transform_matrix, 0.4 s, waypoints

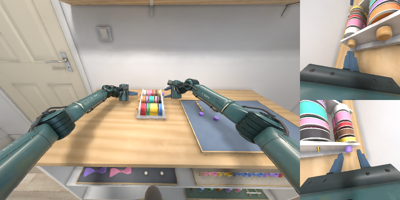R 741 -96 843, 61 52 -59, 69 0 72, 42. L 754 123 826, 58 -71 -40, -57 -1 -82, 0. Base. Head 1 33. Camera 118 2 1191, 84 2 -55, 3 -100 0
right matrix: -0.377 0.692 0.615 0.741 0.853 0.000 0.523 -0.096 0.362 0.721 -0.591 0.843; gripper: 0.042
left matrix: -0.580 -0.573 0.580 0.754 -0.703 -0.009 -0.712 0.123 0.413 -0.820 -0.397 0.826; gripper: 0.000
base: 0.000 0.000 0.000
head: 0.026 0.580

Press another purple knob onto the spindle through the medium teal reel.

right matrix: -0.340 0.764 0.549 0.707 0.920 0.150 0.361 -0.139 0.194 0.628 -0.754 0.872
left matrix: -0.580 -0.573 0.580 0.754 -0.703 -0.009 -0.711 0.123 0.413 -0.820 -0.397 0.826
head: 0.035 0.582
